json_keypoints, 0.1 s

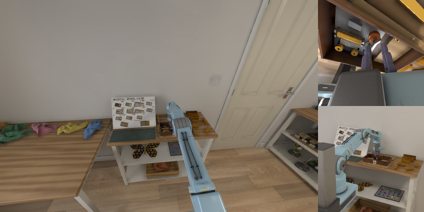R 785 -6 870, 6 0 -100, 64 -77 3, 21. Base. Camera 30 176 1535, 85 -8 -52, -10 -100 0
{"arm": {"points": [778.7, -6.9, 989.8, 772.2, 9.4, 869.3, 798.5, -22.3, 870.7]}, "base": [0.0, 0.0, 0.000]}

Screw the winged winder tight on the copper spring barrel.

{"arm": {"points": [782.3, -5.2, 989.8, 784.8, 15.2, 869.8, 794.1, -24.9, 870.2]}, "base": [0.0, 0.1, 0.000]}
